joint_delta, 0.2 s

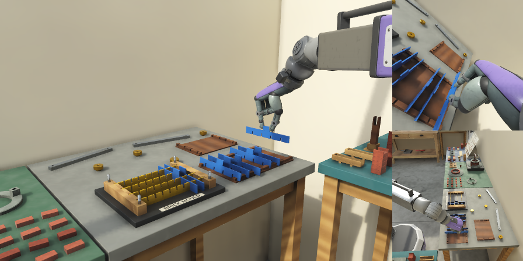R joints 21 86 161 21 -54 -37, 756 -192 92, 0 0 -100, 99 15 0, 3, tips 15 29 122, 16 63 122, 7 31 73, -8 28 66, -17 31 57. Torso joints 697. Base. Camera 70 438 337, 83 -49 -27, -51 -86 -1

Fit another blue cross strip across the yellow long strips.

R500504501499497502497t501515496i502489498m500500499r500500497l500500501 B500500500
